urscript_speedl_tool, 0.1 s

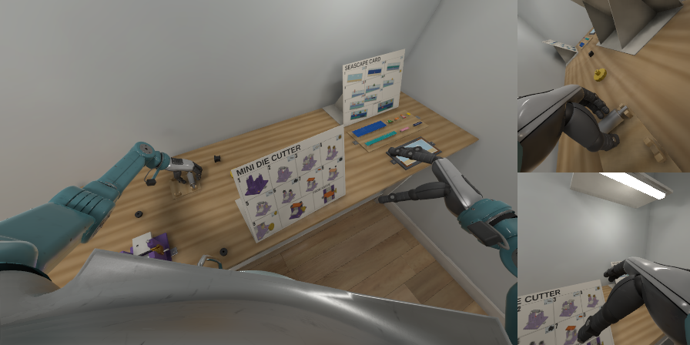R 294 342 234, -58 64 50, 35 -35 87, 96, tips 15 -12 123, 21 106 124, 4 106 125. L -290 664 434, 0 100 0, -90 0 -43, 42, tips 15 -18 124, 23 -75 125, 6 -75 125. Base. Camera 1552, 0 82 58, 100 0 0

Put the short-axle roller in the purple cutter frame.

speedl(in_tool([0.000, 0.000, 0.000, 0.00, 0.00, 0.00]), a=5) # right
rq_move(0) # right
set_thumb([0.000, 0.000, 0.000]) # right
set_index([0.000, 0.000, 0.000]) # right
set_middle([0.000, 0.000, 0.000]) # right
speedl(in_tool([0.000, 0.001, 0.005, 0.00, 0.00, 0.00]), a=5) # left
rq_move(143) # left
set_thumb([0.000, 0.000, 0.000]) # left
set_index([0.000, 0.000, 0.000]) # left
set_middle([0.000, 0.000, 0.000]) # left
set_base([0.000, 0.000, 0.00])
